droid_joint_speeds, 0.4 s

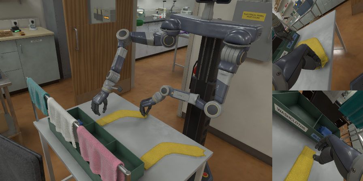R joints 53 84 -128 79 -133 25 -116, 557 -315 78, -2 0 -100, 100 0 -2, 22, tips 15 28 124, 21 65 126, 4 65 126, -13 66 122, -28 68 109. L joints -3 21 -79 83 0 -51 32, 289 -189 23, 4 -6 -100, -56 83 -7, 0, tips 13 -37 126, 17 -50 125, 4 -49 127, -13 -47 122, -28 -49 109. Torso joints 677. Base. Camera 1141 589 794, -62 -63 -46, -73 68 4

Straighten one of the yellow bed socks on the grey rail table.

[0.00, 0.00, 0.00, 0.00, 0.00, 0.00, 0.00, 0.77, 0.000, 0.000, 0.000, 0.000, 0.000, 0.000, 0.000, 0.000, 0.000, 0.000, 0.000, 0.000, 0.000, 0.000, 0.000, 0.03, -0.04, -0.02, 0.03, -0.03, -0.02, -0.01, 1.00, 0.000, 0.000, 0.000, 0.000, 0.000, 0.000, 0.000, 0.000, 0.000, 0.000, 0.000, 0.000, 0.000, 0.000, 0.000, 0.000, 0.000, 0.000, 0.000]
